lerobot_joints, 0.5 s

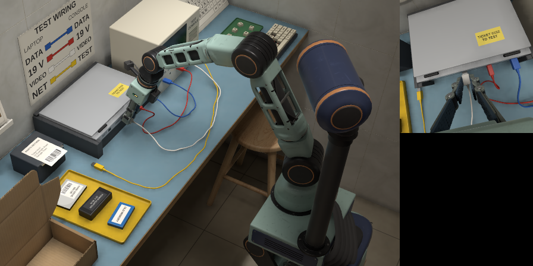R joints -15 23 -20 101 15 36 -12, 614 1 77, 37 1 -93, 1 -100 -1, 20. Torso joints 202. Base. Camera -295 1242 1412, 34 -65 -68, -87 -49 4
{"j1.pos": -15.5, "j2.pos": 23.1, "j3.pos": -19.7, "j4.pos": 100.7, "j5.pos": 14.7, "j6.pos": 36.3, "j7.pos": -12.1, "grip.pos": 14, "t1.pos": 201.6, "forward.pos": 0.0, "left.pos": 0.0, "turn_left.pos": 0.0}

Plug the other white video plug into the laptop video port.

{"j1.pos": -16.2, "j2.pos": 25.8, "j3.pos": -21.4, "j4.pos": 97.0, "j5.pos": 16.8, "j6.pos": 37.9, "j7.pos": -13.4, "grip.pos": 0, "t1.pos": 201.6, "forward.pos": 0.0, "left.pos": 0.0, "turn_left.pos": 0.0}
